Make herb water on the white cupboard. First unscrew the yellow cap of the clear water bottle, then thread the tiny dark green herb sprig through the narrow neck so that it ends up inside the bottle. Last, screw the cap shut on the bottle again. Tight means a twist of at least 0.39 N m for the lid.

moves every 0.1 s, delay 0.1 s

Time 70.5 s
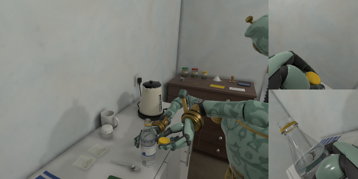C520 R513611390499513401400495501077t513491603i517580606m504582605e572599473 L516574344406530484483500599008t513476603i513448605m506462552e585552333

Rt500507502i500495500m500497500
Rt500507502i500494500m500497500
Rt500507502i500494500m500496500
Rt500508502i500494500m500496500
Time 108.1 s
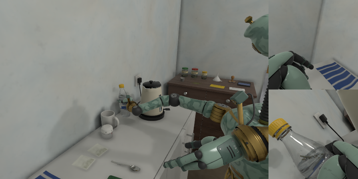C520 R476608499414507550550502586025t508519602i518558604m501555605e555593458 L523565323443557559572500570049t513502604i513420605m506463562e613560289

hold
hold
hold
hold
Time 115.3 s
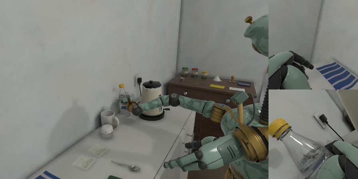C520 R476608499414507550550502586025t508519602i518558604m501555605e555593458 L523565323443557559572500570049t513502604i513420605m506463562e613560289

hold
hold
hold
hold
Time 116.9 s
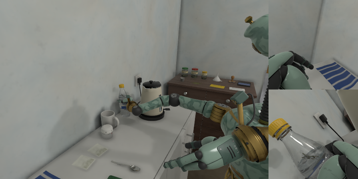C520 R476608499414507550550502586025t508519602i518558604m501555605e555593458 L523565323443557559572500570049t513502604i513420605m506463562e613560289

hold
hold
hold
hold
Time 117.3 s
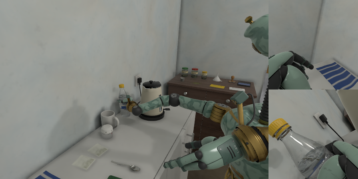C520 R476608499414507550550502586025t508519602i518558604m501555605e555593458 L523565323443557559572500570049t513502604i513420605m506463562e613560289

hold
hold
hold
hold
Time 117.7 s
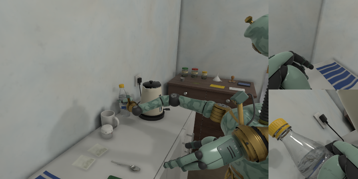C520 R476608499414507550550502586025t508519602i518558604m501555605e555593458 L523565323443557559572500570049t513502604i513420605m506463562e613560289

hold
hold
R503499498499500502500
R502500498499500504500
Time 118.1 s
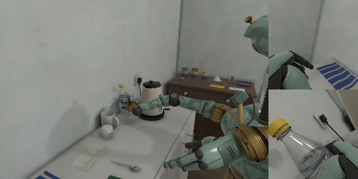C520 R476608499414507550550502586025t508519602i518558604m501555605e555593458 L523565323443557559572500570049t513502604i513420605m506463562e613560289

R502501498500500505500
R502502497500500505500
R502502497499500504500
R502501498499500503500
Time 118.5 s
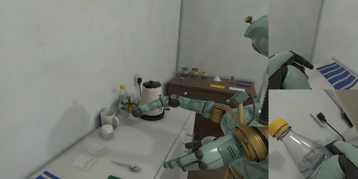C520 R476609498413501550550507586025t508519602i518558604m501555605e554594458 L523565323443557559572500570049t513502604i513420605m506463562e613560289

R503501498500500502500
hold
R503500499
Rt510544478i498466485m502484492
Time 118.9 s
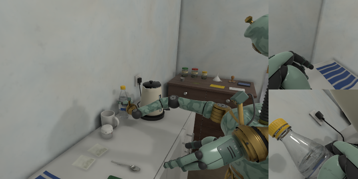C520 R476610498413498550550509586025t508519602i519558604m502555605e554595457 L523565323443557559572500570049t513502604i513420605m506463562e613560289

R502500499t507528493i498482495m502497497
Rt505494504i499516501m501525499
Rt504462496i500541493m499544493
Rt503457491i500542489m500542492
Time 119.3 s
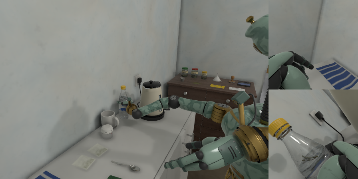C520 R476610498413499550550509586032t509517603i518563605m503560605e553595457 L523565323443557559572500570049t513502604i513420605m506463562e613559289

Rt500463486i500533487m501526492
Rt499480488i500511495
Rt500490492i500501500
Rt501496496i500497502
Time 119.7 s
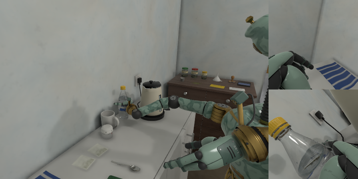C520 R476611498413499550550509586081t512473593i518606594m503602598e553595457 L523565323443557559572500570049t513502604i513420605m506463562e613559289

Rt499499499
Rt499501500
Rt498503501
Rt500502500
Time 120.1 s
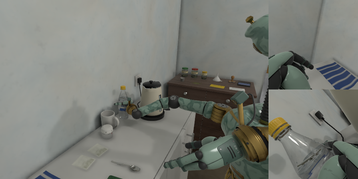C520 R476611498413499550550509586081t511469590i518603596m503603597e553595457 L523565323443557559572500570049t513502604i513420605m506463562e613559289

hold
R502500500t501501500
hold
Rt501500499
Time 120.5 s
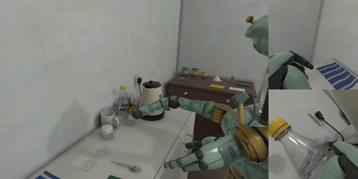C520 R476611498413499550550509586081t511471590i518603596m503603597e553595457 L523565323443557559572500570049t513502604i513420605m506463562e613559289

hold
Rt500499499
Rt500498499
hold
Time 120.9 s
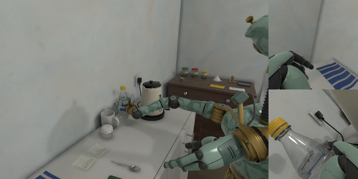C520 R476611498413499550550509586081t512471590i518603596m503603597e553595457 L523565323443557559572500570049t513502604i513420605m506463562e613559289

Rt500498499
hold
hold
hold
